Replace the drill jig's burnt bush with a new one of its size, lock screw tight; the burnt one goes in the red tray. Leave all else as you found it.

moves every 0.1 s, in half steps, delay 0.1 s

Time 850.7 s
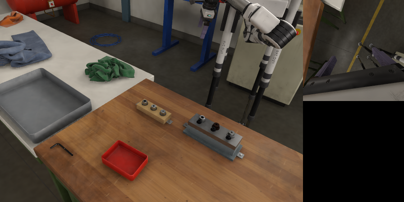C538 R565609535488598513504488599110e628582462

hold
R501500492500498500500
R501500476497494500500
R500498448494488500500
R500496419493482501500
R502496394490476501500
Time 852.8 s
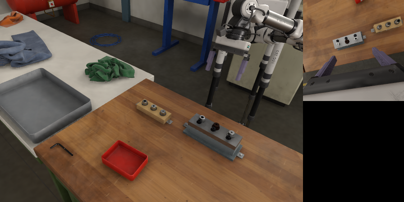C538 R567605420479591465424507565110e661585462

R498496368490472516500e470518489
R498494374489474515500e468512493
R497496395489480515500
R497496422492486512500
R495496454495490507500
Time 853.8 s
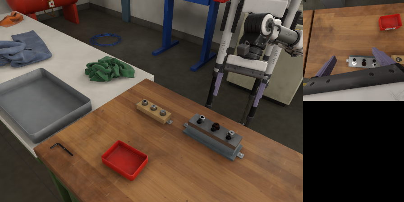C538 R567604384476583450410500543110e651589459

hold
B501500499
B507497495
B517491489
B528485481
B538479474
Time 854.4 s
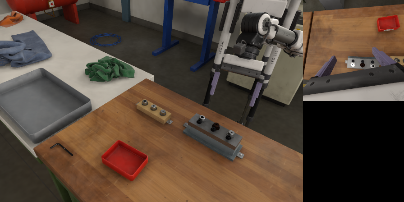C538 R562603384475583450410500544110e647589457

B546475468
B552471464
B556469461
B557468460
B556469461
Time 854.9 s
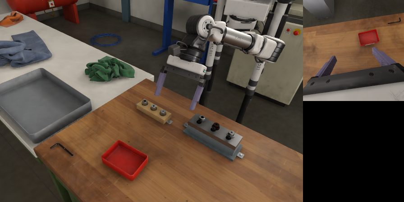C538 R513604380470583454416500555110e607589443

B552471463
B547474467
B539479472
B530484479
B519490486
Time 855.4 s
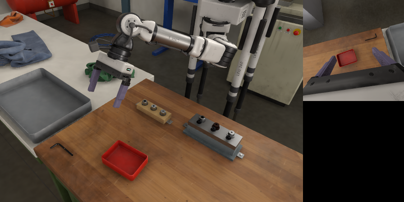C538 R461604384464583458424500565110e562589434

B509496494
hold
hold
hold
hold
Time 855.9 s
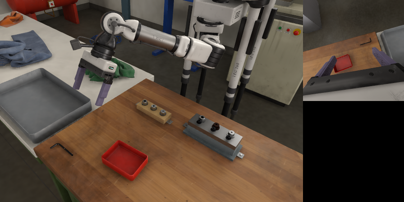C538 R452603385463583459426500567110e554589433

hold
hold
R491510503500500500460
R480522509
R460542517500498500500
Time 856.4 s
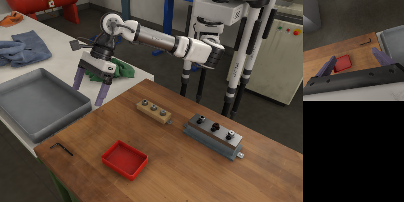C538 R450605386463583459426500567110e553590433

R444558523
R430576531499496502500
R423588534497496501500
R423596534497496501500
R427600531499496502500
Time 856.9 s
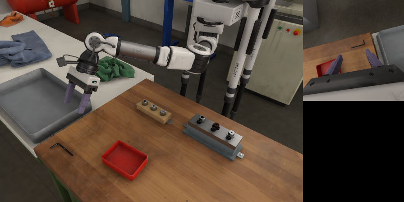C538 R433624393464583457424500565070e542597434

R439600527
R449594524499498502500
R463576516
R475554512499498502500
R490528505
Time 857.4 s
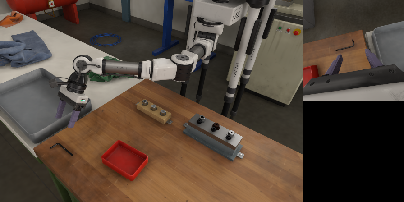C538 R419647398464582456422500563070e530608438

R494510501
hold
R500500500
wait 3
R495506492500500500460
R489514483500498500460
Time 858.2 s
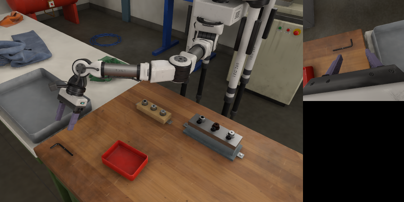C538 R418650399464582456422500563070e529610438

R477530469500498500460
R466540454
R463546447498498499500
R465544451498498499463
R476538468
